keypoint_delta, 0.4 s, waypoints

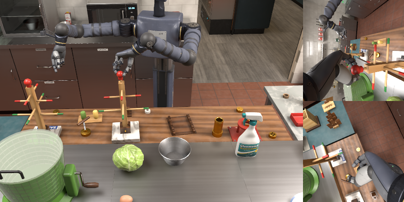R -552 771 1436, 18 63 -76, -57 69 44, 18, tips 15 23 124, 15 70 125, 7 43 74, -10 40 66, -21 39 59. L -171 713 1274, -33 81 -48, 82 0 -57, 28, tips 16 -24 125, 24 -67 126, 6 -67 125, -10 -43 56, -22 -42 51. Base. Camera 1127, -1 57 82, 100 2 0

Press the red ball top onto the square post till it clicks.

R500500500502497498497503502t500501500i500499500m500500500r500500500l500500500 L499505500491503509516504493t504464486i497520493m500516494r500500500l500500500 B500500500
